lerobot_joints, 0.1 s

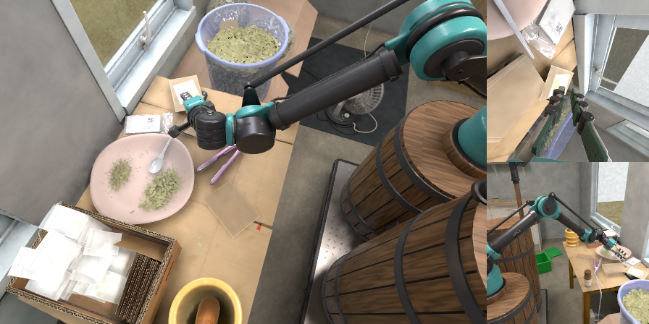R joints -113 61 130 -56 72 164, 59 839 765, 61 59 -53, 33 42 85, 14. Camera -447 520 1489, 45 11 -89, 32 -95 5
{"j1.pos": -112.9, "j2.pos": 61.0, "j3.pos": 130.4, "j4.pos": -56.4, "j5.pos": 72.2, "j6.pos": 164.4, "grip.pos": 12}

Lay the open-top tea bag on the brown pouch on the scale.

{"j1.pos": -113.2, "j2.pos": 60.0, "j3.pos": 129.9, "j4.pos": -56.4, "j5.pos": 72.5, "j6.pos": 164.6, "grip.pos": 46}
